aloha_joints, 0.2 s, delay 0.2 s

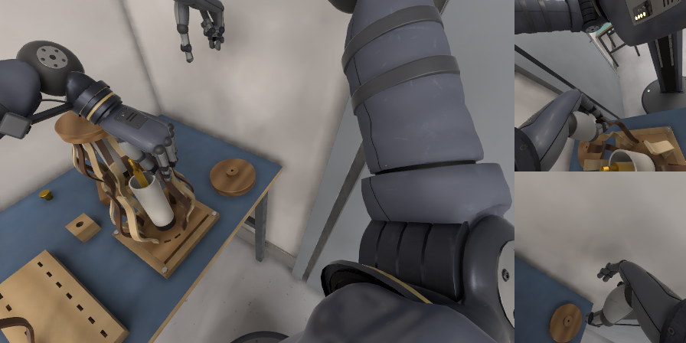R joints 129 26 -120 69 -91 102 -81, 625 -291 383, 0 0 -100, 34 -94 0, 72, tips 15 3 125, 24 90 126, 7 90 125, -10 40 66, -21 39 59. L joints 96 7 -86 70 134 -86 -75, 452 -86 246, -7 -6 -100, 76 65 -9, 0, tips 16 -39 124, 16 -53 126, 6 -45 63, -10 -43 56, -22 -42 51. Torso joints 659. Base. Camera 113 -49 570, 53 -42 -73, -62 -79 0
[1.669, 0.127, -1.492, 1.225, 2.341, -1.500, -1.313, 0.00, 0.016, -0.039, 0.124, 0.016, -0.053, 0.126, 0.006, -0.045, 0.063, -0.010, -0.043, 0.056, -0.022, -0.042, 0.051, 2.259, 0.462, -2.102, 1.198, -1.588, 1.775, -1.418, 0.75, 0.015, 0.003, 0.125, 0.024, 0.090, 0.126, 0.007, 0.090, 0.125, -0.010, 0.040, 0.066, -0.021, 0.039, 0.059, 0.659, 0.000, 0.000, 0.000]

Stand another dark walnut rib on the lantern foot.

[1.672, 0.089, -1.513, 1.158, 2.363, -1.561, -1.410, 0.00, 0.020, -0.059, 0.116, 0.021, -0.033, 0.118, 0.006, -0.045, 0.063, -0.011, -0.043, 0.056, -0.021, -0.041, 0.051, 2.261, 0.460, -2.101, 1.193, -1.587, 1.777, -1.423, 0.75, 0.015, 0.004, 0.125, 0.024, 0.090, 0.126, 0.007, 0.090, 0.125, -0.010, 0.040, 0.066, -0.021, 0.038, 0.059, 0.657, 0.000, 0.000, 0.000]
